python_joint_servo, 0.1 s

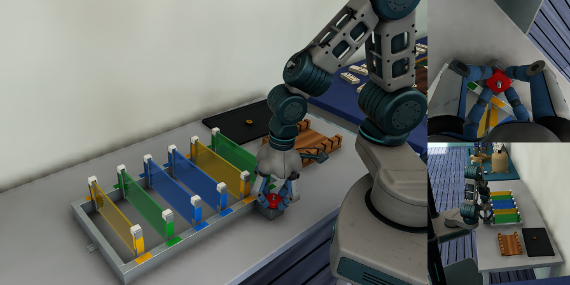R joints 58 -100 11 139 0 30 -23, 339 35 55, 0 0 -100, 40 91 0, 38, tips 0 -28 156, 28 0 157, 0 28 156, -29 0 157. Torso joints 584. Base. Camera 101 764 692, 42 -73 -54, -86 -51 2
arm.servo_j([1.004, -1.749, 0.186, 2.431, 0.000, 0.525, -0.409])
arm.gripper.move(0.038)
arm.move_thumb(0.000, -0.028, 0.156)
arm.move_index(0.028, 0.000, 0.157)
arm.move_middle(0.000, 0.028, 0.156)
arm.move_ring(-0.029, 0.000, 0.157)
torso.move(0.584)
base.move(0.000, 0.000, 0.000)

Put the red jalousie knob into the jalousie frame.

arm.servo_j([1.003, -1.748, 0.184, 2.434, 0.000, 0.527, -0.409])
arm.gripper.move(0.023)
arm.move_thumb(0.000, -0.015, 0.150)
arm.move_index(0.006, 0.002, 0.145)
arm.move_middle(0.000, 0.006, 0.145)
arm.move_ring(-0.006, 0.002, 0.145)
